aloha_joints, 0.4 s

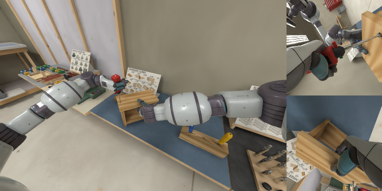R joints 114 15 -115 108 20 -47 -91, 717 228 968, 74 67 1, 2 -1 -100, 11, tips 20 41 152, 29 73 154, 5 73 154. L joints 51 62 -21 96 -29 66 20, 705 302 1131, 71 -70 -7, 69 72 -11, 0, tips 12 -56 140, 27 -38 131, 8 -43 97. Torso joints 473. Base. Head 18 37. Camera 201 26 1449, 76 25 -60, 31 -95 0
[0.890, 1.075, -0.359, 1.682, -0.505, 1.148, 0.342, 0.00, 0.012, -0.056, 0.140, 0.027, -0.038, 0.131, 0.008, -0.043, 0.097, 1.986, 0.268, -2.006, 1.887, 0.354, -0.825, -1.597, 0.10, 0.020, 0.041, 0.152, 0.029, 0.073, 0.154, 0.005, 0.073, 0.154, 0.473, 0.000, 0.000, 0.000, 0.318, 0.645]

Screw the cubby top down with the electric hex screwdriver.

[0.877, 1.056, -0.350, 1.658, -0.480, 1.180, 0.318, 0.00, 0.017, -0.075, 0.133, 0.027, -0.035, 0.128, 0.009, -0.039, 0.093, 1.988, 0.268, -2.005, 1.881, 0.358, -0.818, -1.598, 0.00, 0.029, 0.076, 0.137, 0.029, 0.047, 0.142, 0.006, 0.059, 0.147, 0.473, 0.000, 0.000, 0.000, 0.317, 0.645]
